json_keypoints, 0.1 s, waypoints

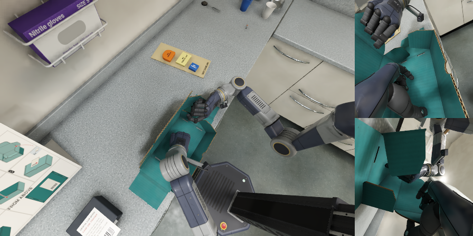R 515 -86 116, 86 48 -18, -46 88 16, 31, tips 15 15 107, 16 78 108, 6 43 74, -10 40 66, -21 39 59. L 447 31 17, 0 0 -100, -34 94 0, 49, tips 16 -3 125, 15 -89 125, 6 -44 73, -10 -41 64, -21 -39 58. Base. Camera 410 200 694, 18 -37 -91, -83 -55 6
{"right": {"points": [411.9, -143.8, 137.5, 526.5, -108.2, 112.1, 503.3, -63.9, 120.0], "thumb": [15.4, 15.3, 107.1], "index": [15.8, 78.4, 107.6], "middle": [5.9, 43.5, 74.1], "ring": [-9.8, 40.4, 65.7], "little": [-21.4, 39.2, 59.2]}, "left": {"points": [447.0, 31.0, 136.7, 435.7, 63.3, 16.6, 459.0, -1.5, 16.8], "thumb": [16.2, -2.6, 124.7], "index": [14.9, -89.4, 125.3], "middle": [6.1, -43.5, 72.9], "ring": [-10.0, -40.5, 64.2], "little": [-21.2, -39.4, 57.9]}, "base": [0.0, 0.0, 0.000]}

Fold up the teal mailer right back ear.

{"right": {"points": [464.0, -143.7, 155.4, 571.2, -110.3, 106.3, 554.9, -67.0, 125.6], "thumb": [16.6, 15.7, 107.2], "index": [15.6, 78.4, 107.5], "middle": [6.3, 43.5, 73.9], "ring": [-9.8, 40.4, 65.8], "little": [-21.2, 39.1, 59.3]}, "left": {"points": [449.6, 31.1, 126.7, 435.6, 64.0, 6.9, 459.3, -2.0, 6.5], "thumb": [14.6, -1.8, 124.7], "index": [14.7, -90.7, 125.3], "middle": [6.1, -43.5, 73.0], "ring": [-10.1, -40.6, 64.3], "little": [-21.5, -39.3, 57.3]}, "base": [0.2, 0.2, 0.000]}
